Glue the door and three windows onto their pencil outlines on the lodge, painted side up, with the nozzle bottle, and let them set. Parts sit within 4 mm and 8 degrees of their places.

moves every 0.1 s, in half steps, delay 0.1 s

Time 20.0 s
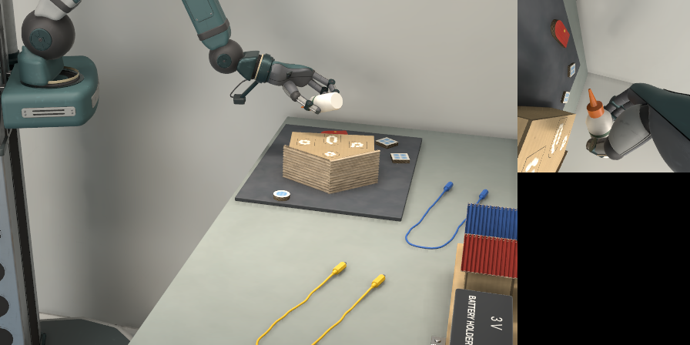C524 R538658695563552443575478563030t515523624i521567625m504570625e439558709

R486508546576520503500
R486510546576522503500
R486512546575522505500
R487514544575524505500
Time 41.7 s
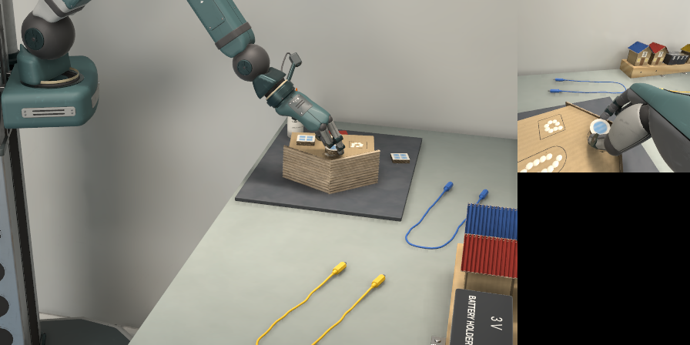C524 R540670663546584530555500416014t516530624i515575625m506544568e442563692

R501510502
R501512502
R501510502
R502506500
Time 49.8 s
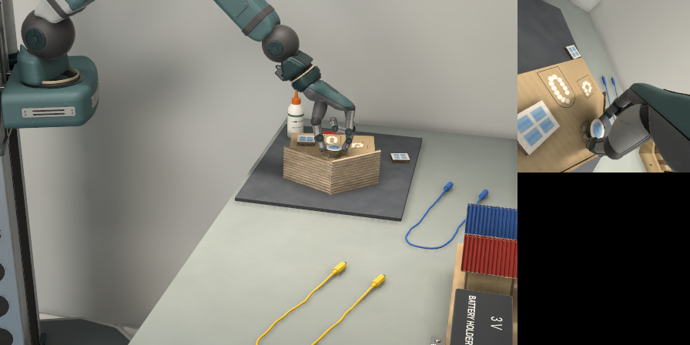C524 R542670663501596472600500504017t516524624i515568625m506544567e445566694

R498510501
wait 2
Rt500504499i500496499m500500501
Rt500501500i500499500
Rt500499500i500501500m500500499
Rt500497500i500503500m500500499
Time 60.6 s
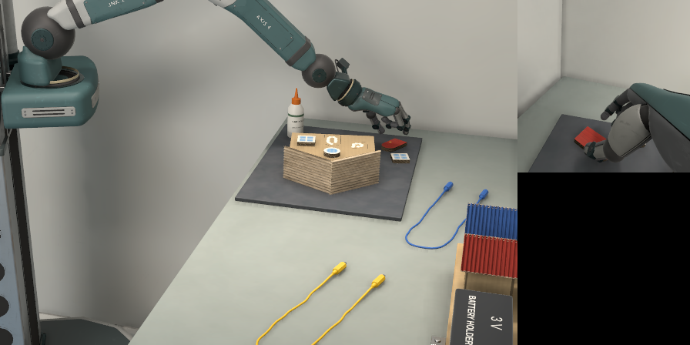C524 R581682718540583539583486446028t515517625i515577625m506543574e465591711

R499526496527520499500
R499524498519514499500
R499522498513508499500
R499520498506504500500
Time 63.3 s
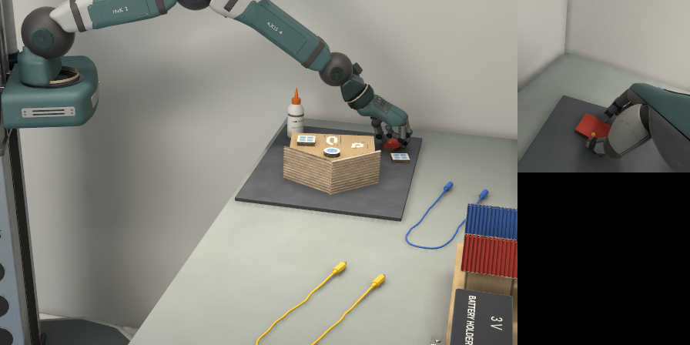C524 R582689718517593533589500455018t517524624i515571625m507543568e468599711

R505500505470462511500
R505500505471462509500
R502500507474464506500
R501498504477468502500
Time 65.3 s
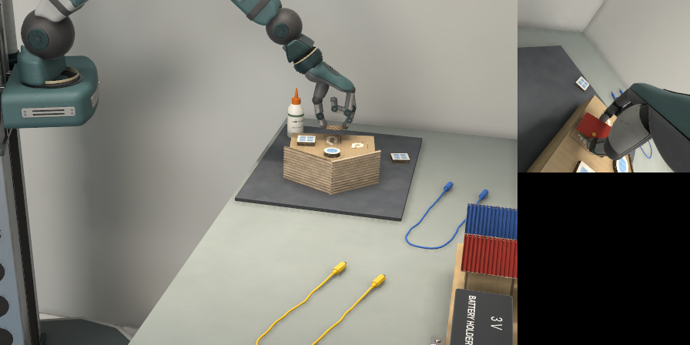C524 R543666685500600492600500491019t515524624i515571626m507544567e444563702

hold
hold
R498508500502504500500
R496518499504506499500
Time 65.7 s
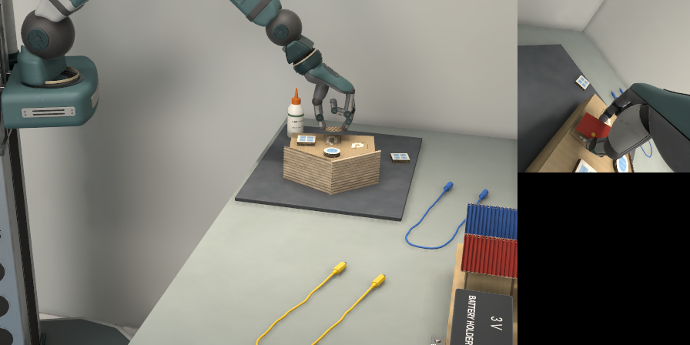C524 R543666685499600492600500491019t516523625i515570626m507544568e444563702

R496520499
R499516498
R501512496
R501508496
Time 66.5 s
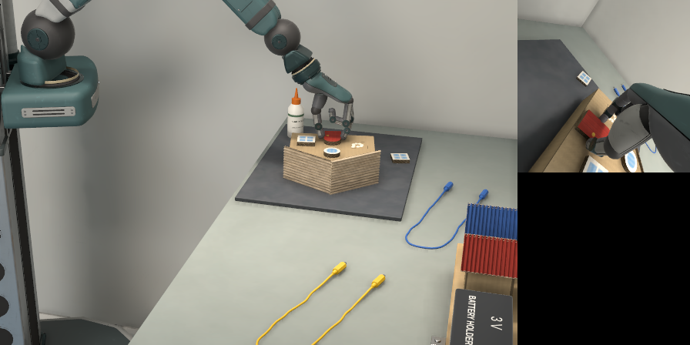C524 R543671684500600494599500489019t516523625i515570626m507544568e446564701

hold
Rt500503499i500498499
Rt500499500i500499500
Rt500498500i500502500
R500502500t500496500i500504500
Rt500496500i500505500
Ri500504500
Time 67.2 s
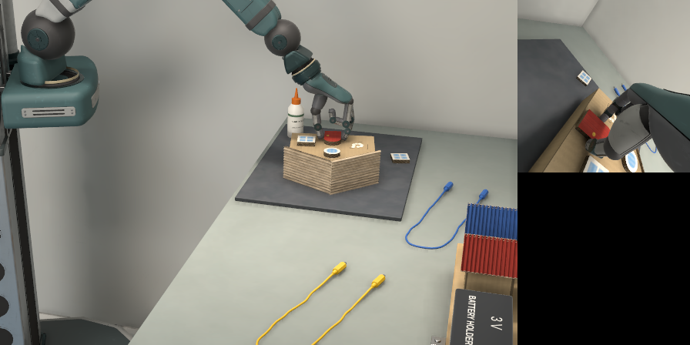C524 R543672684499600494599500488022t515521625i515572626m507544568e446565701

Ri500503500
hold
R500494500i500502500
R500482500
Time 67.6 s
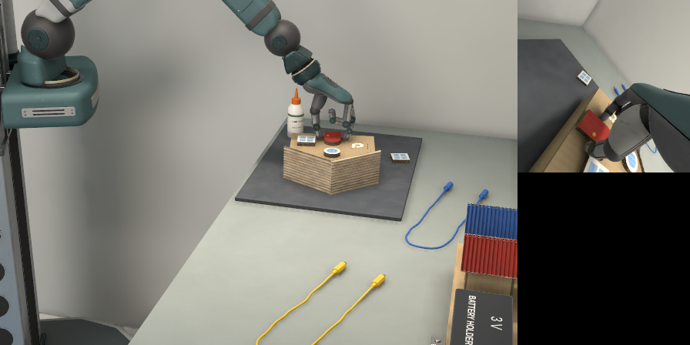C524 R543672684499600494599500488026t515518625i515576626m507544568e446565701

R500480500i501500500m500500502
R500488500i500498500m500500504
Rt500501500m500500505
Rm500500504
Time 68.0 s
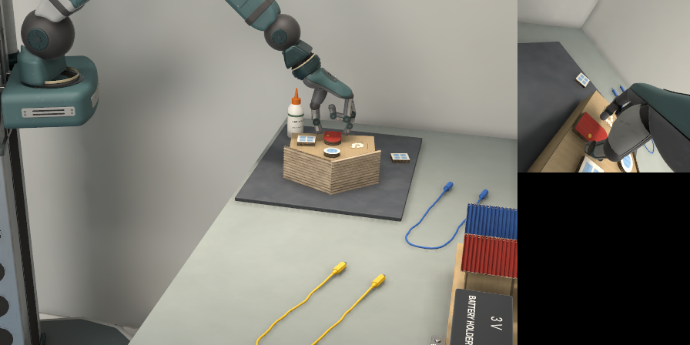C524 R543669684499600494599500489026t515518625i516576626m507544570e445563701

Rm500500503
R504492501t500497500i500503500
R515480504
R540472514500496500500
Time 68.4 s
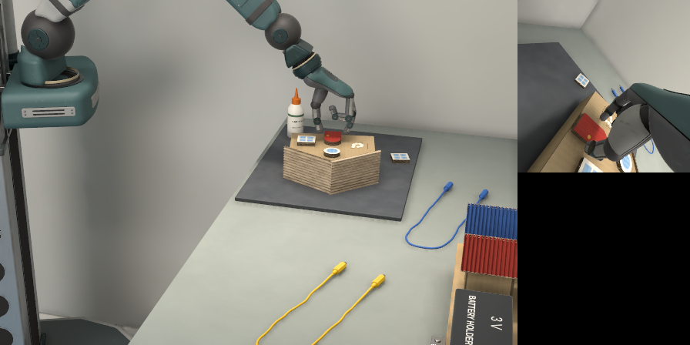C524 R543668685500600494599500489027t515518625i515576626m507544574e445563701

R570476526500494500500
R594490535500492500500
R606506538500490500500
R605524540500490500500
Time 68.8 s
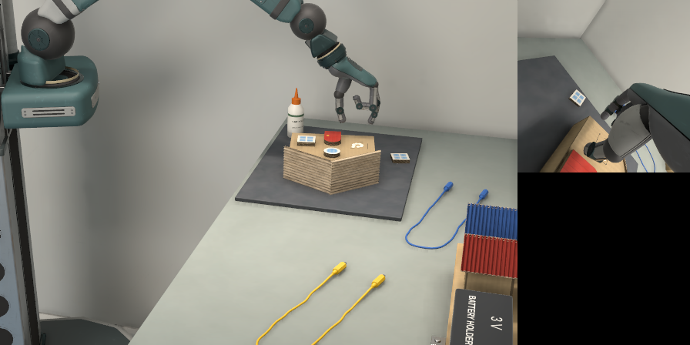C524 R559664690499600494600500493030t515516625i515578626m507544574e451569703

R600540538500492498500
R587560533500494498500
R570578526500496498500
R547580518500496498500
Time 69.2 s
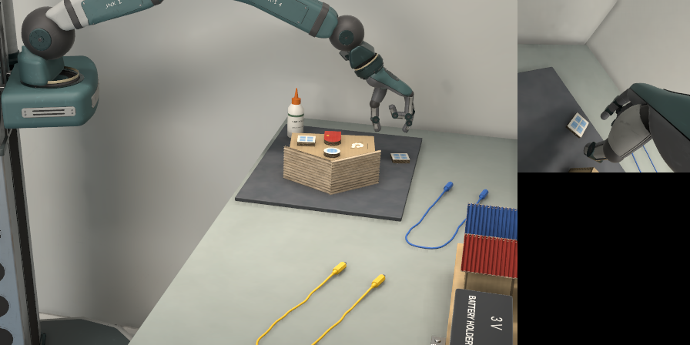C524 R578673697499600494600501499030t515516625i515578626m507544574e465591705

R526568511
R511550505
R504534501
R502524500
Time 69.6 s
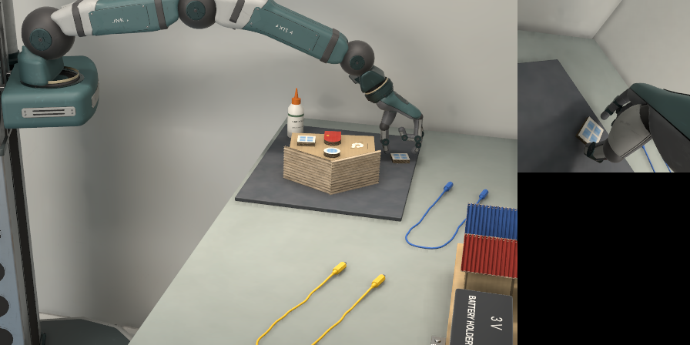C524 R583686699499600494600501500030t515516625i515578626m507544574e470607706

R500514500
R500510500
R500504500
hold
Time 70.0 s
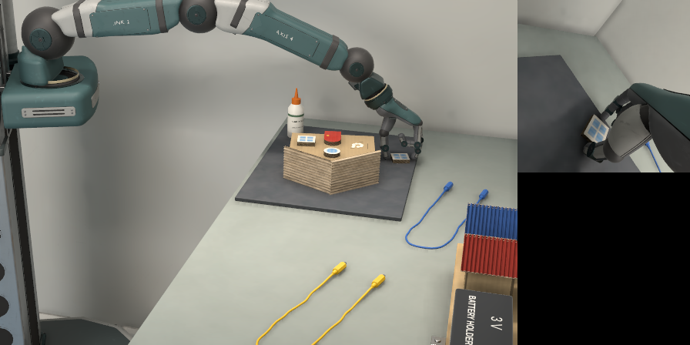C524 R584689699500600494600500500029t515516625i515577625m507544574e471610706

hold
Rt500506500i500495500
hold
Rt500506500
Rt500505500i500494500
Rt500505500i500494500
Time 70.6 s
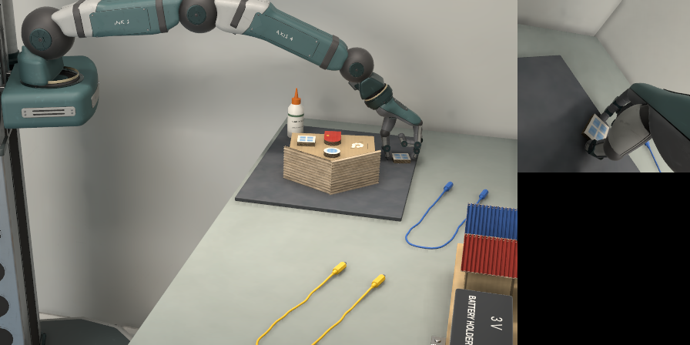C524 R584689699500600494600500500023t515521625i515574626m507544574e471610706

Rt500501500i500499500
R500502500500500500500t500504499i501495499m500500499
Rt500505499i501494499m500500497
R500494500t500507499i501493499
R498478500m500500497
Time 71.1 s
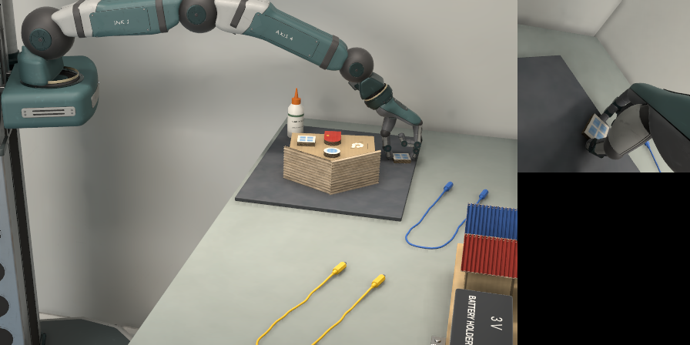C524 R584689699500600494600500500020t515522625i515572626m507544573e471610706

R497454497m500500497
R493428494
R485412486500502500500m500500497
R471408476
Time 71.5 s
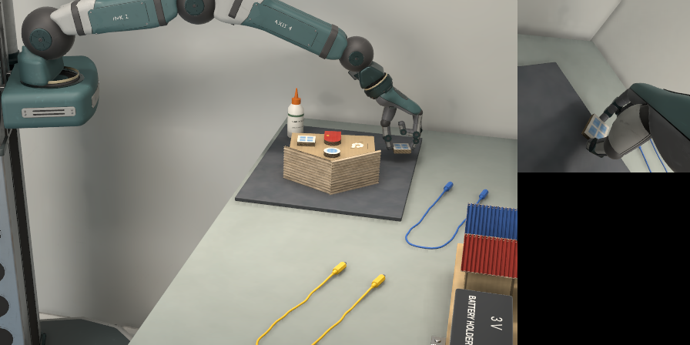C524 R583681698500600494600500500020t515523625i515572626m507544569e469603706

R454420463498504501500
R438442451498506501500
R429472440498508501500
R425496437498508501500
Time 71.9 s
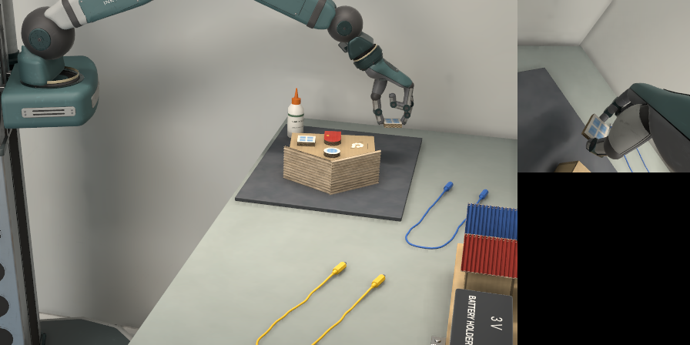C524 R574664691500600493600500497020t515523625i515572626m507544567e462585703

R432514443498508501500
R446520455498506501500
R463522468
R477522478
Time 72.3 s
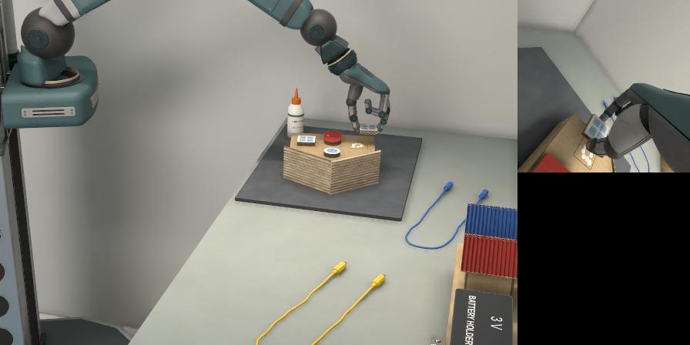C524 R560666680500600491600500492020t515523625i515572626m507544567e454574699

R487518486500502500500
hold
hold
hold
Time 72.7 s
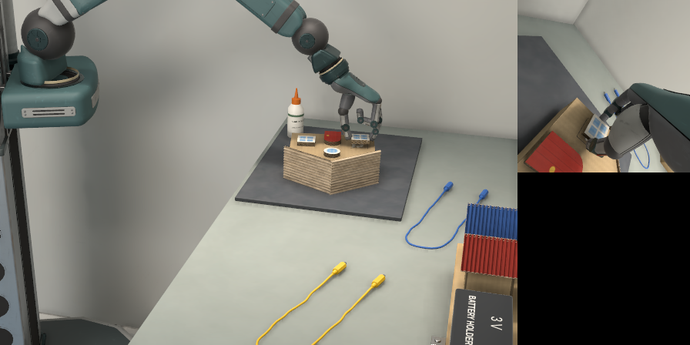C524 R557669677499600491600500490020t515523625i515572626m507544567e453573698

R498508500
R496514501502502500500
R496514501
R498508500
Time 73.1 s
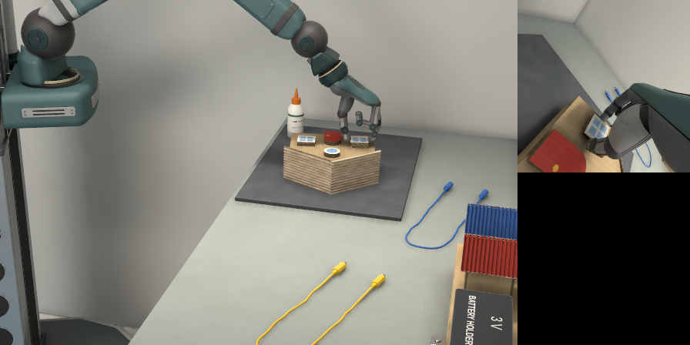C524 R556671677499600491599500489020t515523625i515572626m507544567e453573698

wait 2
Rt501505499i500495499m500500499
Rt500502500i500498500
Rt500499500i500501500m500500501
Rt500497500i500503500m500500501
Rt500495500i500505500
Rt500496500
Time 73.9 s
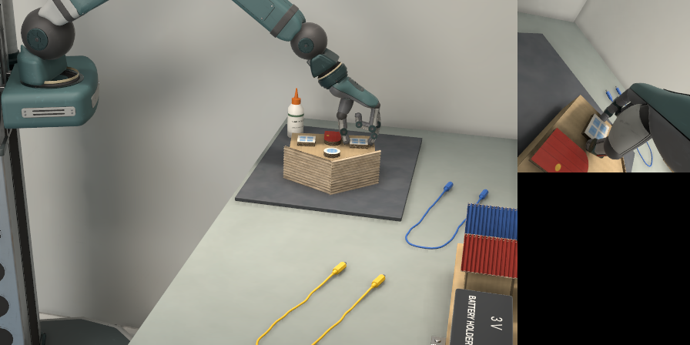C524 R556672677499600491599500489022t515521625i515573626m507544567e453574698

hold
hold
R500498500
R500488500
R500480500i500499500m500500501
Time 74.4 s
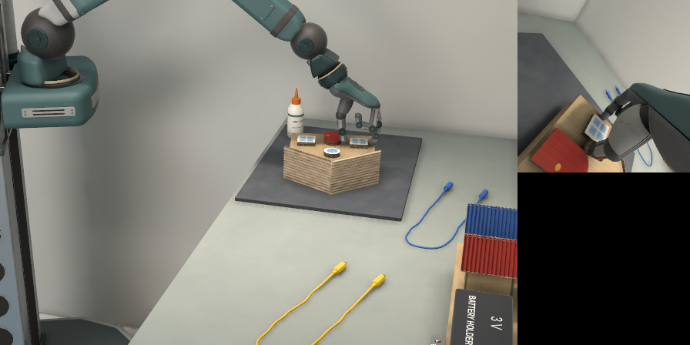C524 R556671677499600491599500489028t515518625i515577626m507544567e453574698

R500482500m500500504
Rm500500505
Rt500501500i500499500m500500505
hold
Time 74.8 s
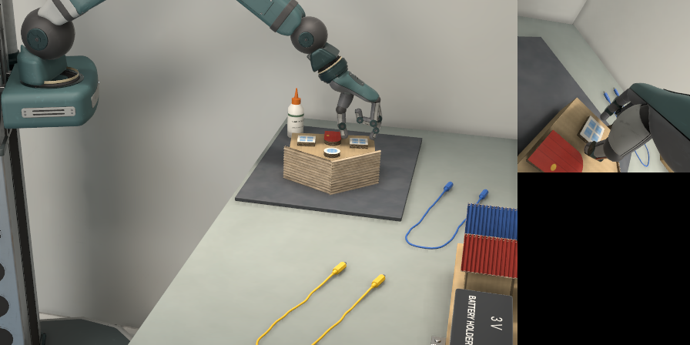C524 R556668677499600491599500489027t515517625i515576626m507544571e452572698

R500498500t500495500i500505500
R498486501500500498500t500486500i500513500
R491470502498500493500
R472448505495500478500
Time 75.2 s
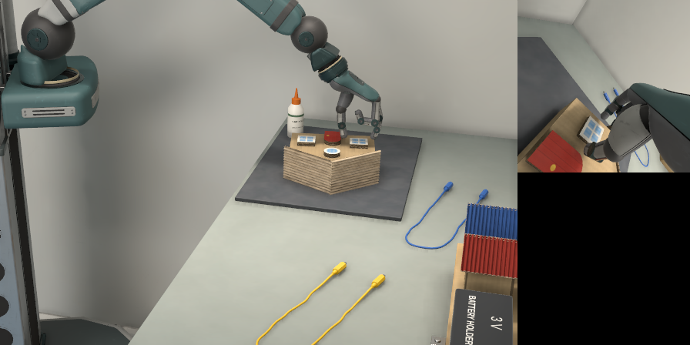C524 R556668677499600492599500489034t515513625i515581626m507544574e452572698

R454436509492500465500m500500501
R441434512491500456500
R439442513491500456500
R446456511492500461500
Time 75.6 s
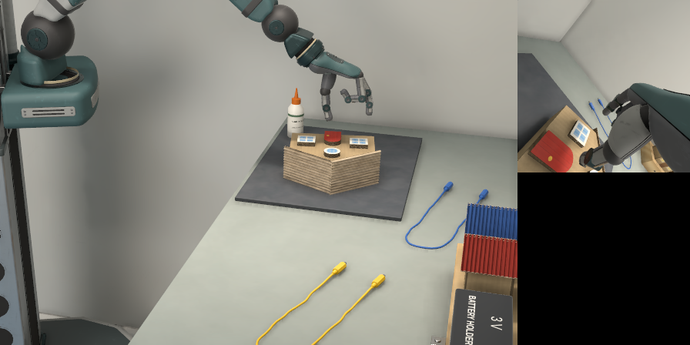C524 R549655679522597486597477490047t515504625i515589626m507544574e440559701

R456466509494500467500
R469478507496500476500
R480486505496500484500
R489492501498500491500
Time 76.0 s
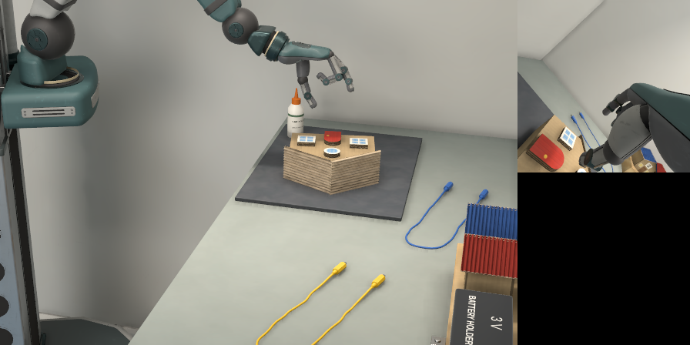C524 R540647681544588482588454491047t515504625i515589626m507544574e430552703

hold
hold
hold
hold
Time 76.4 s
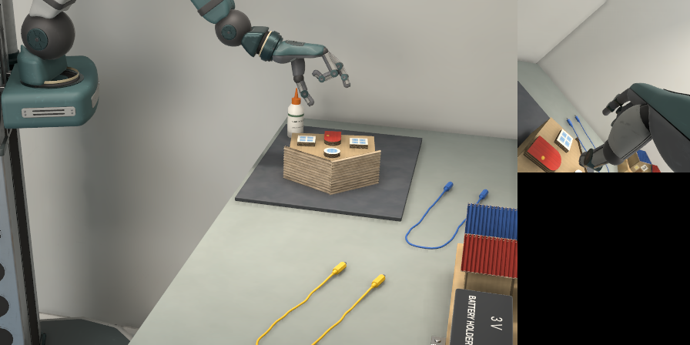C524 R539646681548586481586450492047t515504625i515589626m507544574e429551703

hold
hold
hold
hold
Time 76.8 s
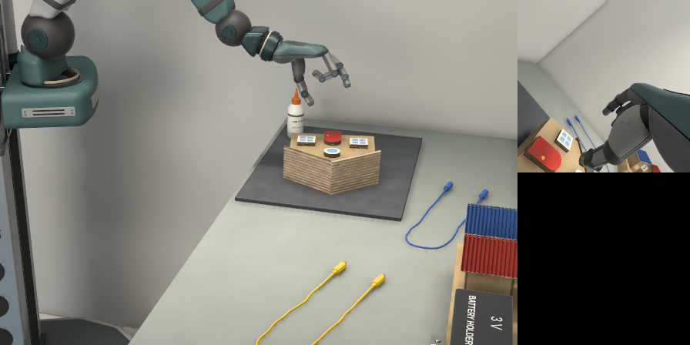C524 R539646681548586481586450492047t515504625i515589626m507544574e429551703

hold
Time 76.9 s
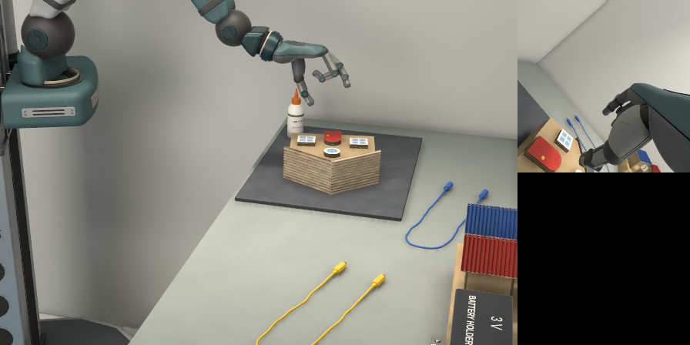C524 R539646681548586481586450492047t515504625i515589626m507544574e429551703

hold
hold
hold
hold
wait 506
done
